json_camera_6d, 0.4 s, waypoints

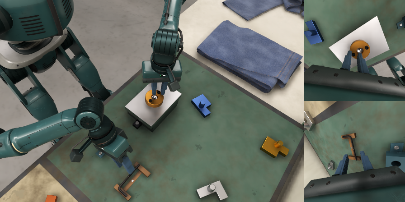R -77 184 704, 33 74 58, -71 -21 67, 36. L 21 -33 798, -7 55 83, -99 5 -12, 18. Base. Camera 746, 7 -54 -84
{"right": {"position": [-0.077, 0.184, 0.704], "rotation": [-0.623, 0.635, -0.457, -0.711, -0.214, 0.670], "gripper": 0.036}, "left": {"position": [0.021, -0.033, 0.798], "rotation": [0.107, 0.835, -0.540, -0.992, 0.053, -0.116], "gripper": 0.018}, "base": [0.000, 0.000, 0.000]}

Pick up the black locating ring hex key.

{"right": {"position": [-0.073, 0.184, 0.708], "rotation": [-0.623, 0.635, -0.457, -0.711, -0.214, 0.670], "gripper": 0.010}, "left": {"position": [0.021, -0.033, 0.799], "rotation": [0.112, 0.835, -0.539, -0.991, 0.056, -0.119], "gripper": 0.018}, "base": [0.000, 0.000, 0.000]}
